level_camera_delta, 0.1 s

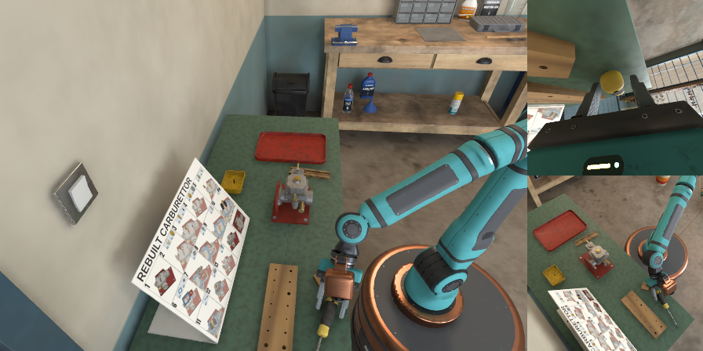R 142 850 413, -28 71 -65, 92 0 -40, 52. Camera 871, -3 66 75, 100 4 0

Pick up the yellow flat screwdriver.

R500503500500500500460
